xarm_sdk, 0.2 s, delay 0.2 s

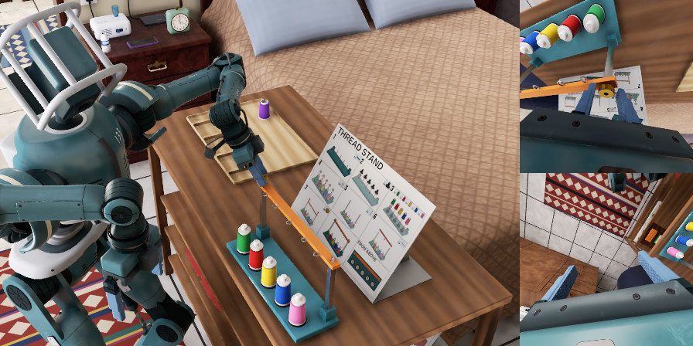R 415 -290 368, 0 0 -100, 0 100 0, 110. L 390 281 230, 40 18 -90, -41 91 0, 38. Base. Camera 953 -899 1220, -35 72 -60, 90 43 0
right.set_servo_cartesian([414.5, -290.3, 368.1, -180.0, 0.0, 180.0])
right.set_gripper_position(850)
left.set_servo_cartesian([389.5, 280.7, 229.8, 180.0, 25.7, -156.0])
left.set_gripper_position(290)
base.move(0.0, 0.0, 0.0)

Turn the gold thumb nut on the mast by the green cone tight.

left.set_servo_cartesian([391.2, 281.7, 228.2, 180.0, 11.7, -156.4])
